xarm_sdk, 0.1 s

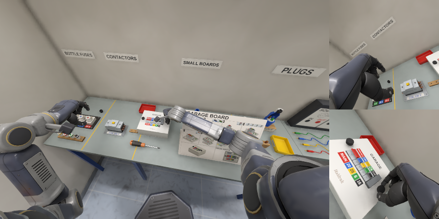R 567 -96 100, 4 0 -100, 99 15 4, 10, tips 15 28 125, 15 62 126, 6 44 74, -10 40 66, -21 39 60. L 467 284 347, 38 -6 -92, -91 14 -39, 32, tips 15 -15 124, 15 -78 126, 7 -44 74, -10 -40 66, -22 -39 59. Base. Camera 112 -12 725, 66 -10 -74, -15 -99 0
right.set_servo_cartesian([566.6, -95.7, 99.6, 178.0, 0.3, 98.7])
right.set_gripper_position(88)
right.move_thumb(14.8, 28.1, 124.8)
right.move_index(15.2, 62.3, 126.1)
right.move_middle(6.2, 43.8, 73.9)
right.move_ring(-9.6, 40.1, 65.7)
right.move_little(-21.2, 39.3, 59.7)
left.set_servo_cartesian([467.2, 283.6, 346.5, -157.3, 0.0, -98.6])
left.set_gripper_position(279)
left.move_thumb(15.4, -14.5, 124.5)
left.move_index(15.1, -78.3, 125.7)
left.move_middle(6.6, -43.9, 74.4)
left.move_ring(-9.8, -40.4, 66.0)
left.move_little(-21.6, -39.4, 59.3)
base.move(0.0, 0.0, 0.0)

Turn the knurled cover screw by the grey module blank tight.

right.set_servo_cartesian([566.1, -95.5, 98.8, 178.0, 0.3, 91.9])
right.set_gripper_position(0)
right.move_thumb(16.9, 47.4, 118.7)
right.move_index(18.2, 45.2, 119.6)
right.move_middle(6.2, 43.8, 70.9)
right.move_ring(-9.6, 40.1, 62.8)
right.move_little(-21.1, 39.3, 57.4)
left.set_servo_cartesian([467.1, 283.7, 346.5, -157.3, 0.0, -98.6])
left.set_gripper_position(277)
left.move_thumb(15.3, -14.7, 124.5)
left.move_index(15.0, -78.5, 125.7)
left.move_middle(6.6, -43.9, 74.5)
left.move_ring(-9.8, -40.4, 66.2)
left.move_little(-20.8, -39.5, 59.5)
base.move(-0.1, -0.1, 0.0)
